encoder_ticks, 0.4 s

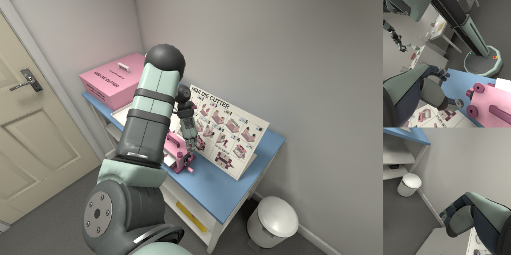R joints 147 23 -52 119 -48 -6 -61, 393 -411 243, -1 0 -100, 94 35 -1, 0, tips 18 37 68, 15 38 104, 5 37 62, -9 34 56. L joints 126 36 -41 83 -61 -60 -114, 351 444 194, 1 0 -100, 28 96 1, 59, tips 13 -4 104, 20 -75 105, 5 -75 105, -8 -34 55. Torso joints 842. Base. Head 54 46. Camera 101 66 756, 40 57 -72, 81 -58 0
3725,2315,1461,3407,1505,1975,1355,0,18,37,68,15,38,104,5,37,62,-9,34,56,3484,2458,1580,2992,1349,1371,756,59,13,-4,104,20,-75,105,5,-75,105,-8,-34,55,842,0,0,2048,2666,2569

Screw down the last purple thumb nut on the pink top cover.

3725,2315,1461,3407,1505,1975,1355,0,19,37,67,14,39,104,5,37,62,-9,34,56,3560,2476,1563,3059,1391,1450,872,59,13,-3,104,20,-76,105,5,-75,105,-8,-34,55,842,0,0,2048,2665,2569
